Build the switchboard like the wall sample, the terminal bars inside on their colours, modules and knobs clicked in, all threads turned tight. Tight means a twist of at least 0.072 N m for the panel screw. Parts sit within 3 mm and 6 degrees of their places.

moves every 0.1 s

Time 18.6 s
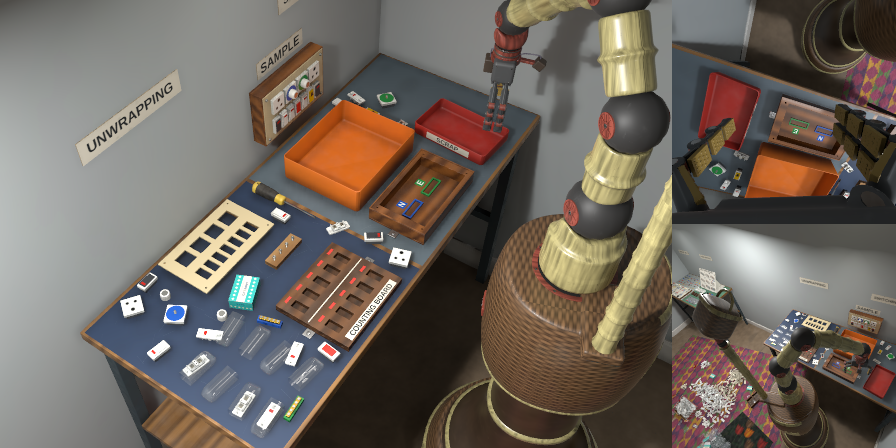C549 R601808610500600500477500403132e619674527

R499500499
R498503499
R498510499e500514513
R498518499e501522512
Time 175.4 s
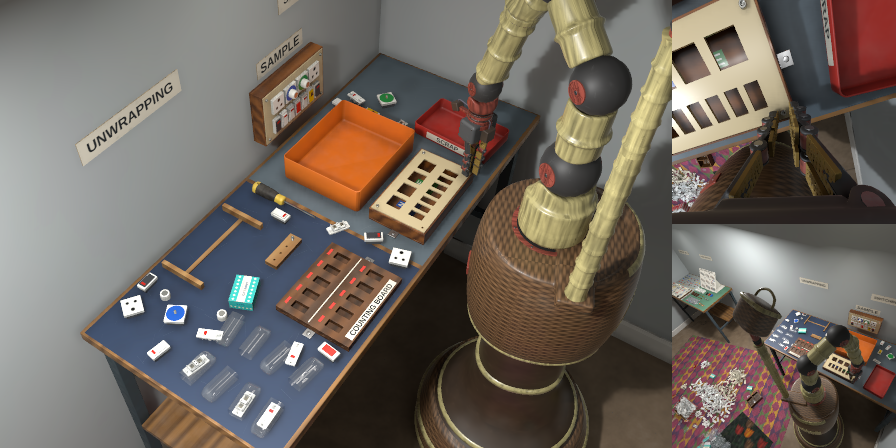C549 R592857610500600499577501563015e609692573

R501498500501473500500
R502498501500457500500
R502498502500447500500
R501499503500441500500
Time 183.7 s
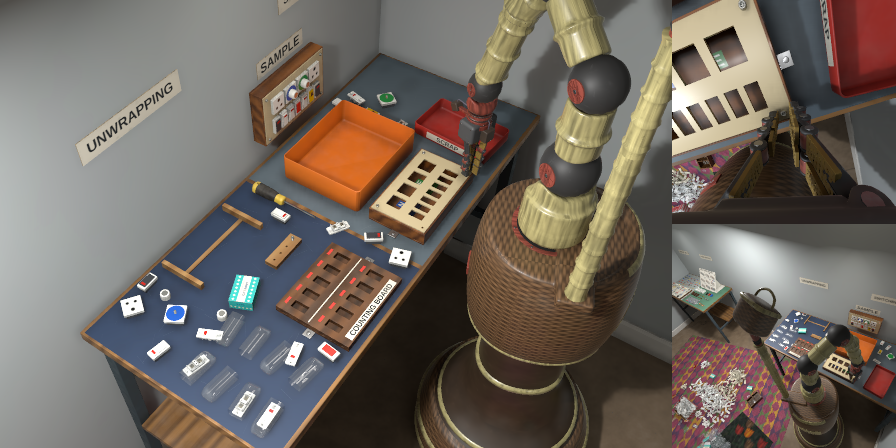C549 R591857610500600500577500563015e608692573

R502498500500475500500
R502498501500458500500
R502498502500447500500
R501499502500442500500
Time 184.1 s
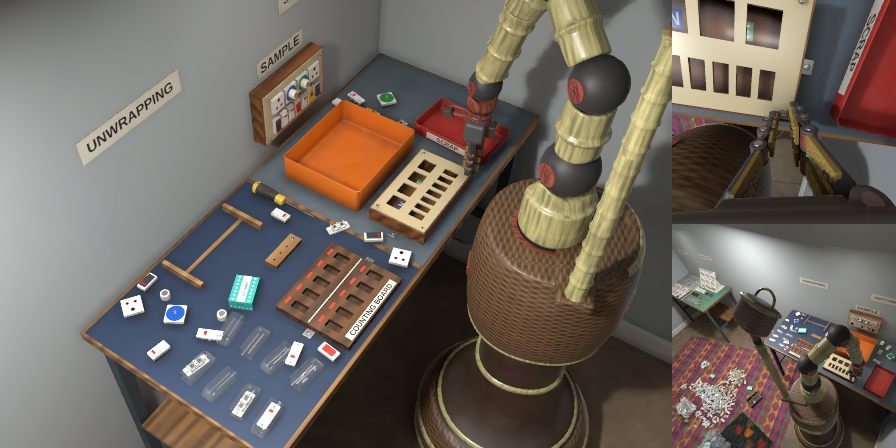C549 R592857611500600500528500596015e608692574

R501499502500440500500
R500499501500439500500
R500498501500439501500
R499498501500440501500
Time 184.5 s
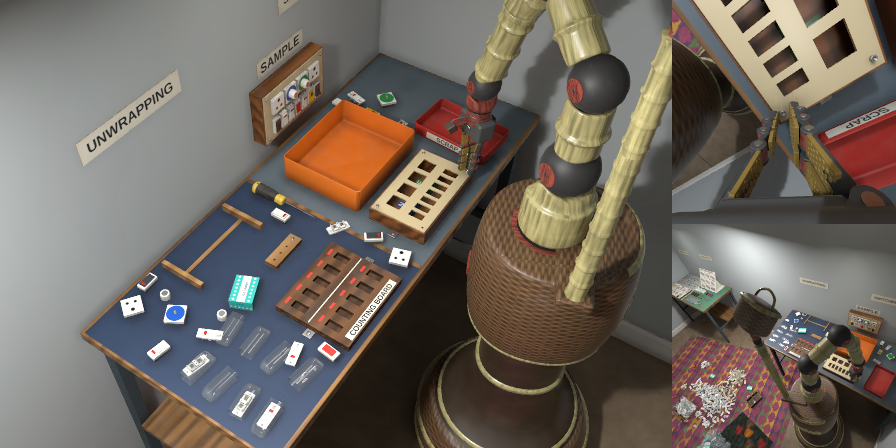C549 R592857612500600499448500585015e608692574

R499498502501440500500
R498499501501439500500
R497499500500439500500
R497498499500439500500
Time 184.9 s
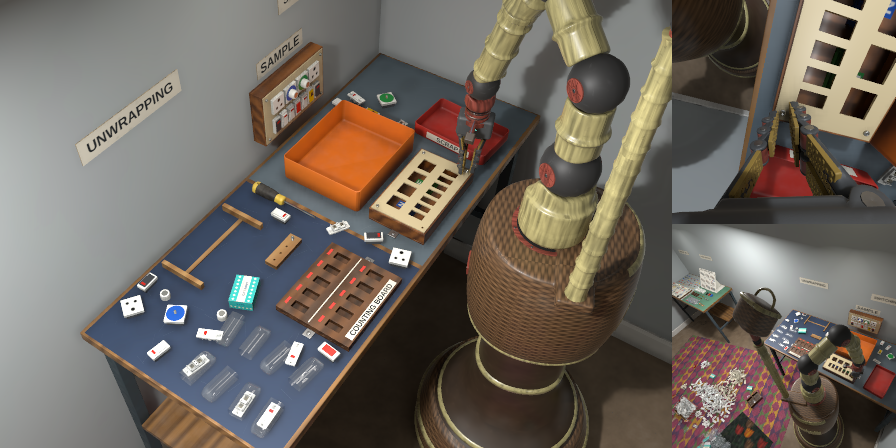C549 R590857613500600499402500518015e608692574

R497498499500439500500
R498498498500440500500
R498499497500440500500
R498498497500439500500
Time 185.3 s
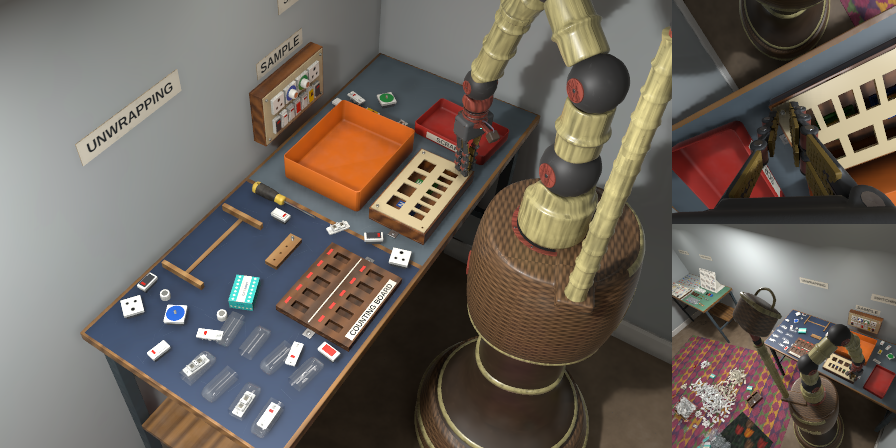C549 R589857612500600499421500439015e607692574

R499498497500439500500
R499498497500440500500
R500499496500440500500
R500499495500439500500
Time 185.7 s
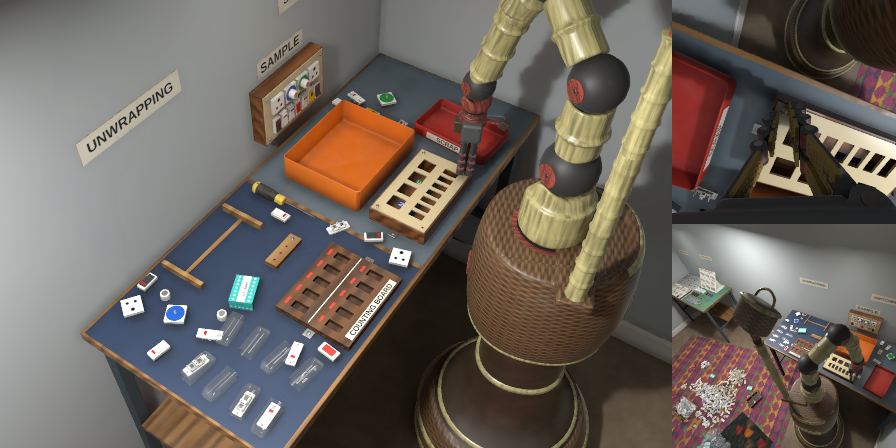C549 R589857611501600500493500400015e606692574

R501499495500439500500
R502498496500439500500
R503498496500440500500
R504498497500440500500
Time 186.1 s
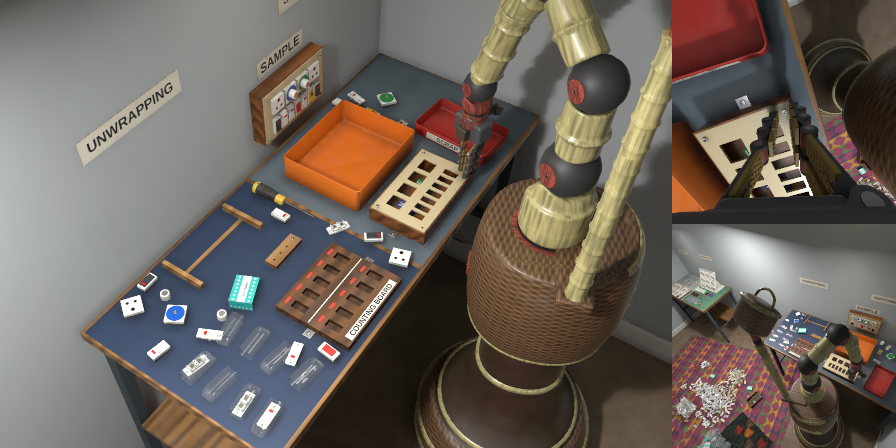C549 R589857610501600500569499428015e607692573

R504499497500439500500
R504499498500439500500
R504501498500439500500
R503501499500452500500
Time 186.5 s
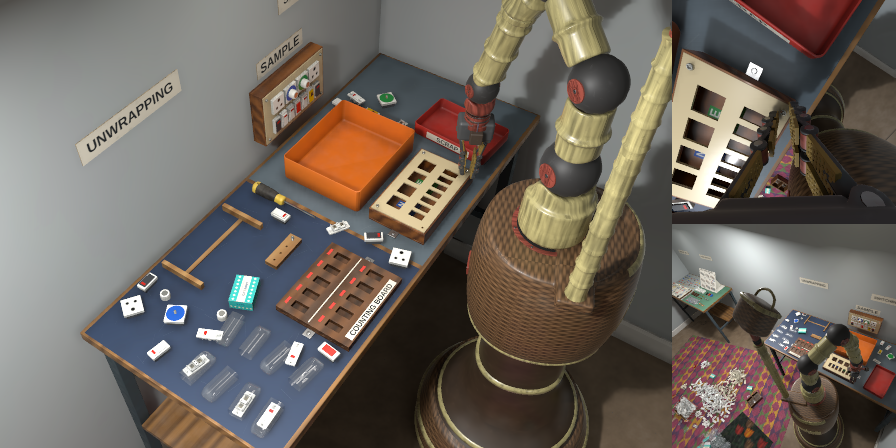C549 R591857609501600500600499503015e607691573

R502500499500474500500
hold
hold
hold
R501498499500501500485
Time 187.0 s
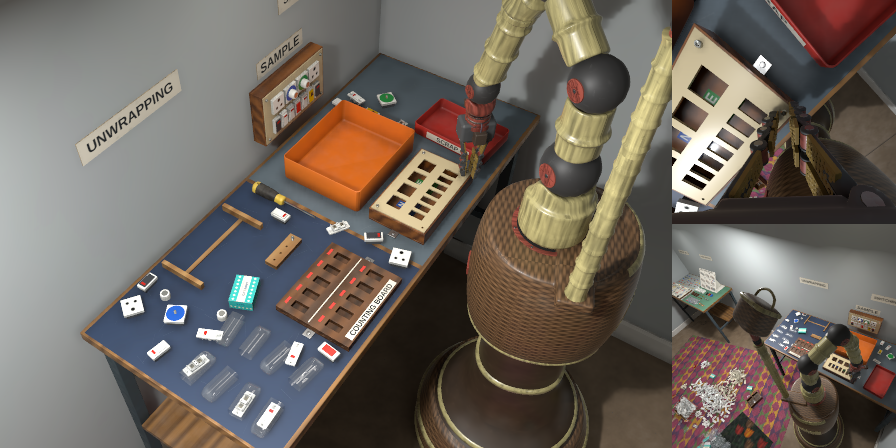C549 R591857609501600500599499516015e607692574

hold
hold
R501499499
R501499499500501501500
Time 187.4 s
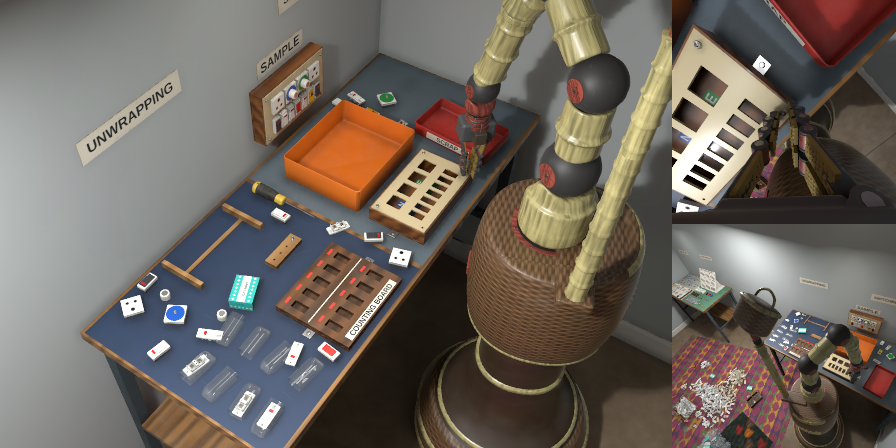C549 R591857609501600500599499516010e607691574

R501499499500504501500
R500498499500514500500
R500498499500526499500
R499498499500541500500
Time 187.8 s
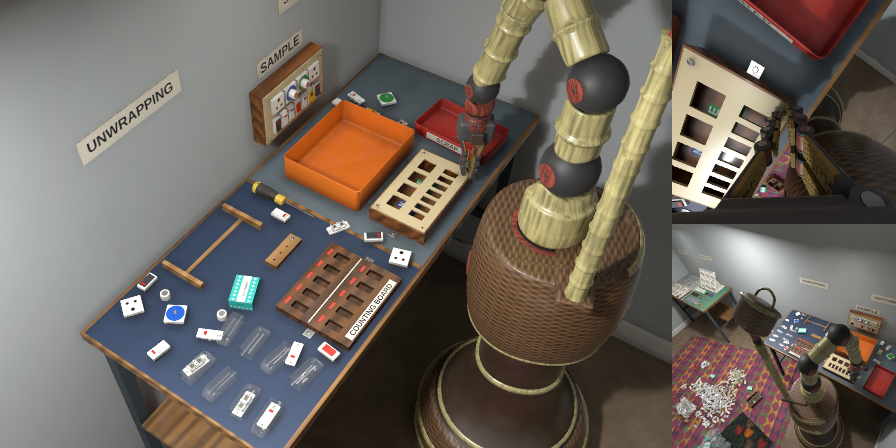C549 R590857609501600500600499491008e607692574

R498498499501553500500e499501498
R498498500501560500500
R498498501500561500500
R498498501500562501500
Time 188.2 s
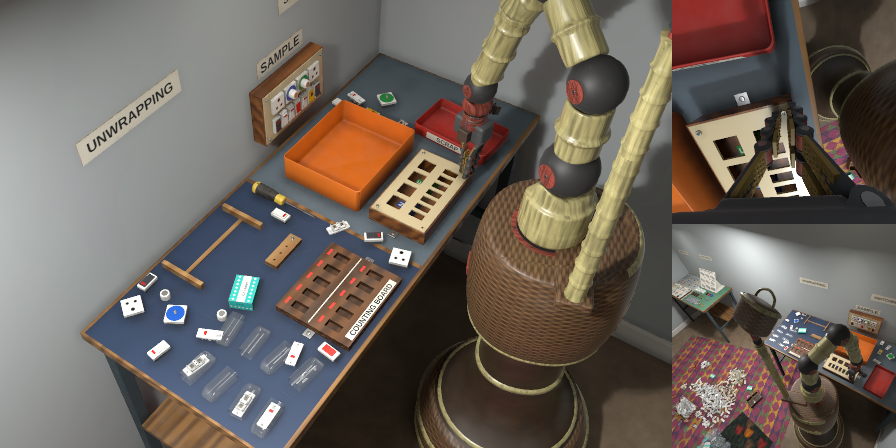C549 R589857610501600500562499421007e607692573

R499498501500562501500
R499498502500561500500
R500498502500561500500
R500498502500561500500
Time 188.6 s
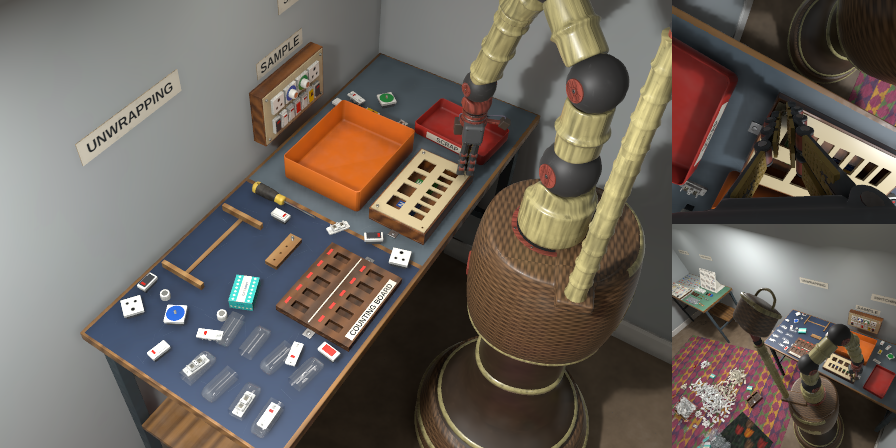C549 R589857611501600500482500402007e606692574

R501498502500561500500
R502498502500561500500
R502498501500562500500
R502498501501562500500
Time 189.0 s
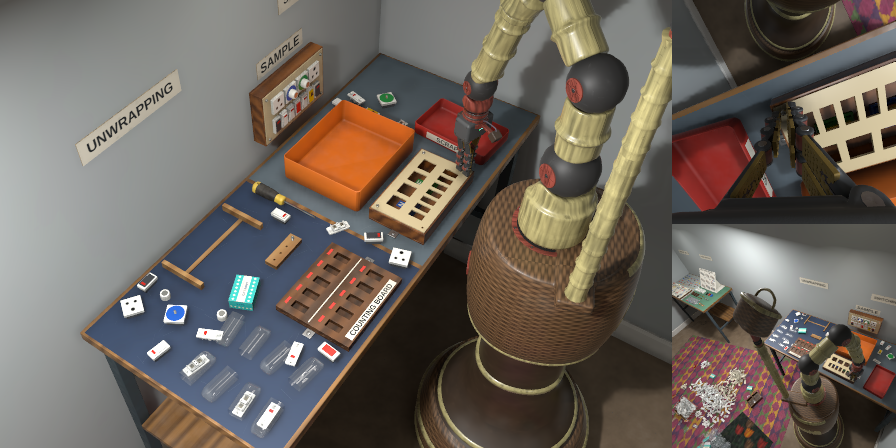C549 R590858612500600499414500449007e607693575

R503498500501561500500
R503498500500561500500
R503498499500561501500
R503498499500561500500
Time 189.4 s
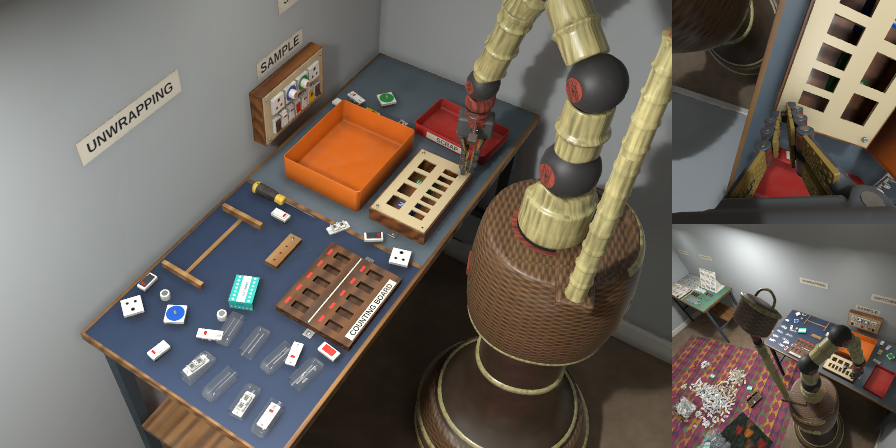C549 R591858612500600499405500530007e608693575

R503498498501561500500
R502498498500562500500
R502498497500562501500
R502498497500561501500
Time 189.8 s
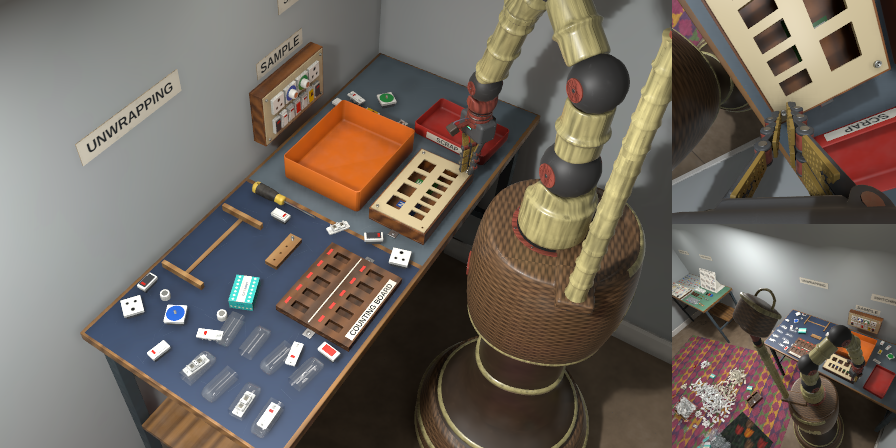C549 R592858612499600499460500592007e608692575

R501498497501561500500
R501498497500561500500
R500498497500561500500
R499498497500561500500
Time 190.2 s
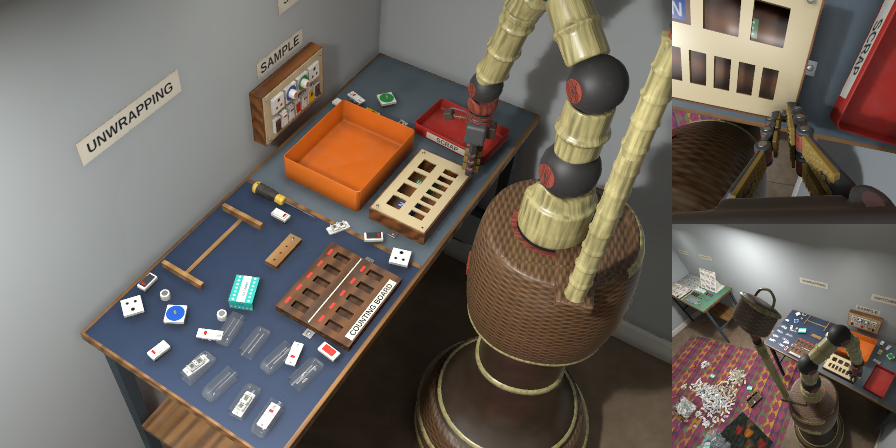C549 R592858610500600500542500591007e608692574

R499498497500558500500
R500498498500538500500
R500498499500516500500
hold
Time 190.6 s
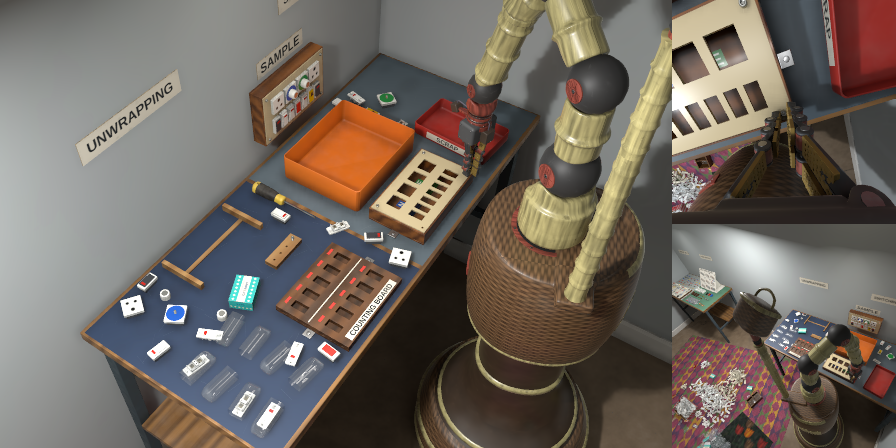C549 R592858610500600500577500563007e608692574

hold
R501498500501500500510
R501497500
hold
R501497500500499500500
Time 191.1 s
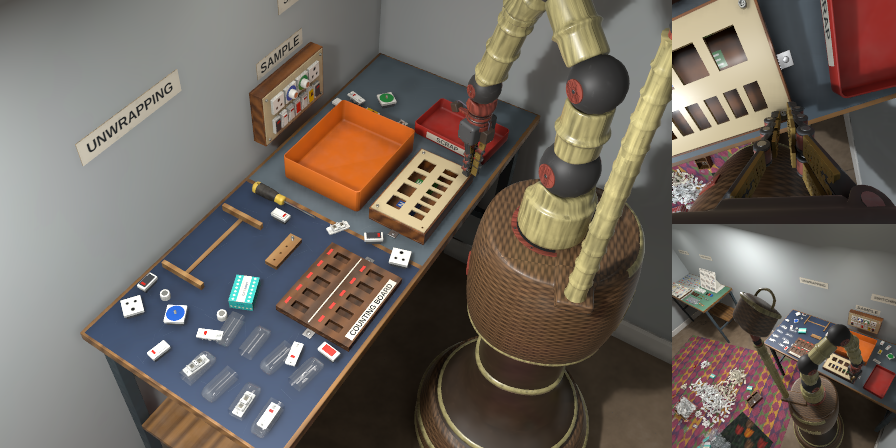C549 R591857610500600501577500563011e608691574

hold
hold
hold
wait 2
R501498499
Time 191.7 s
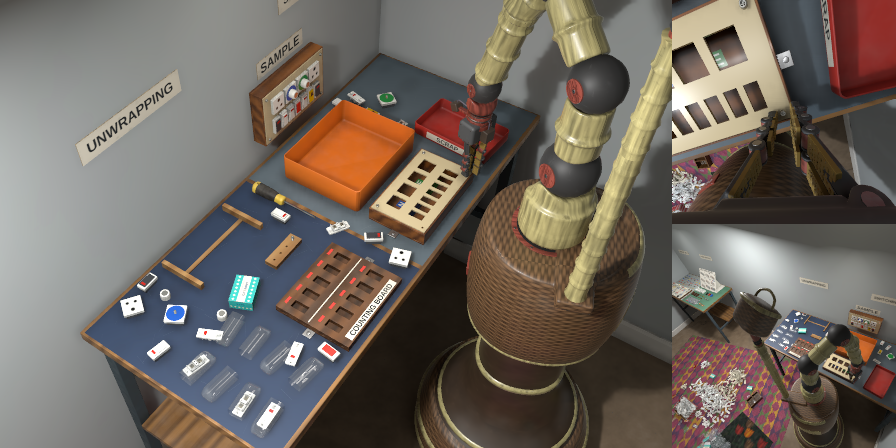C549 R592857610500600500577500564018e608691574

R501495499
R501481499500499500500
R499467498500496500500
R493460495500483500500
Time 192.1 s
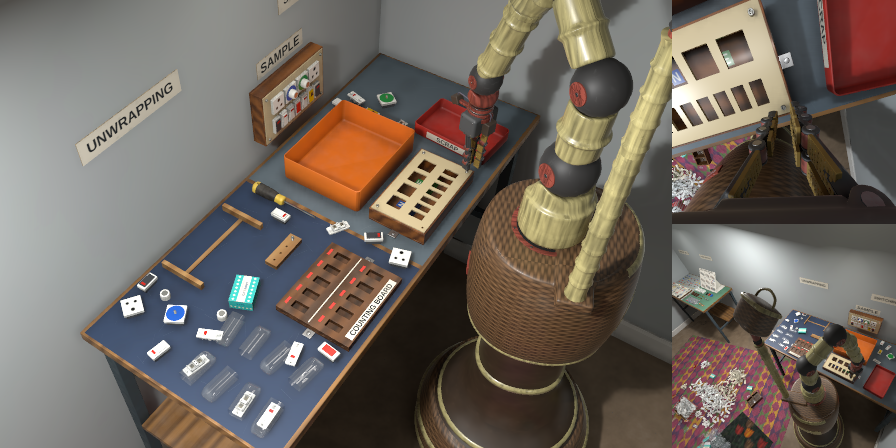C549 R591849610500600501574500567018e610688568

R484463491500470500500
R474476487500462500500
R467489485499459500500
R464497483499458500500
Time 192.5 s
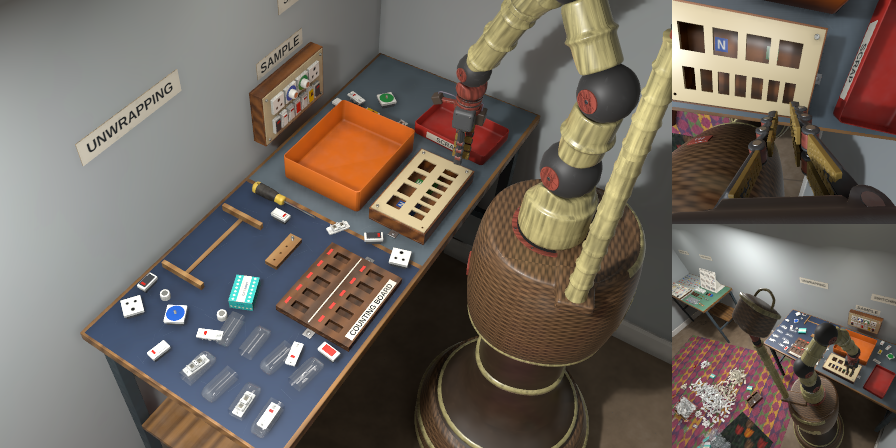C549 R581841605501600501531499595018e611683558

R463499483499458501500
R463499482499458501500
R464500482499458501500
R464500482500458501500
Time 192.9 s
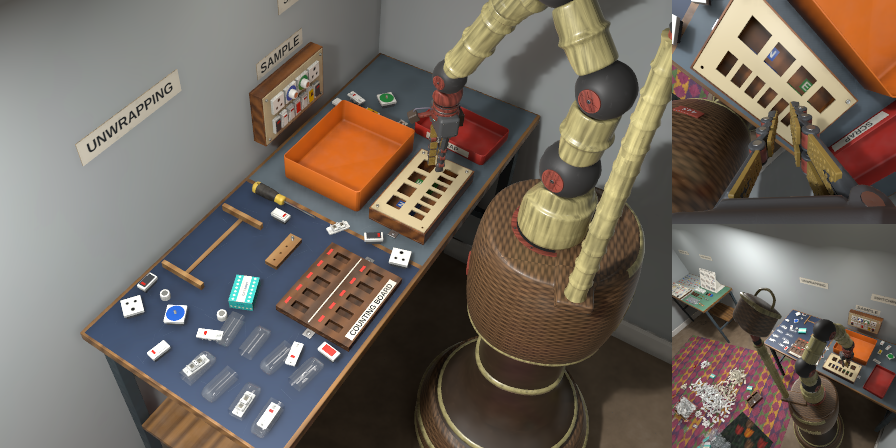C549 R566841598500600500475500597018e605684557

R464500483500458501500
R463499482499458501500
R463499482499458500500
R463499483499458501500
